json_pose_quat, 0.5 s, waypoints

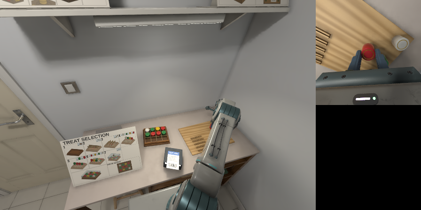R 547 -482 70, 1 -1 -100, 63 -77 1, 34. Base. Head -14 40. Camera 6 129 856, 74 -19 -64, -24 -97 0
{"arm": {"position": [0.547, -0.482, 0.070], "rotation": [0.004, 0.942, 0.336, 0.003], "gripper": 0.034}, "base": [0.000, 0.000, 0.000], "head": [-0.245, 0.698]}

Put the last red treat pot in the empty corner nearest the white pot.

{"arm": {"position": [0.550, -0.398, 0.109], "rotation": [0.004, 0.902, 0.433, 0.002], "gripper": 0.000}}
